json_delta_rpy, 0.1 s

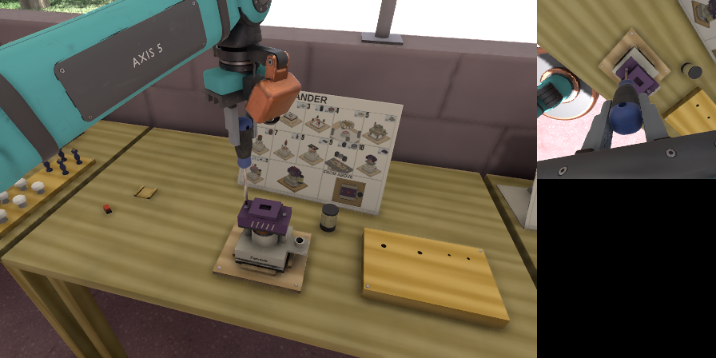R 574 -75 1161, 0 -1 -100, 92 -39 0, 31. Camera 138 -316 1434, 73 32 -60, 41 -91 1

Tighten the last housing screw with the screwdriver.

{"arm": {"position": {"x": 1.2, "y": 0.0, "z": 0.2}, "rotation": {"roll": 0.0, "pitch": -0.1, "yaw": 11.6}, "grip": 0.20}}
